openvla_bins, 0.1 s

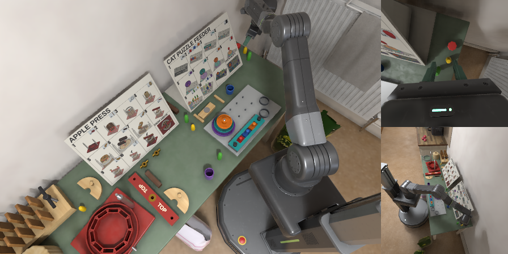R 302 -464 1310, -19 36 91, 40 -82 41, 41. Base. Camera 1068, -3 -45 -89

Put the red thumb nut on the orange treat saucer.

120 120 136 127 126 127 95 128 128 128
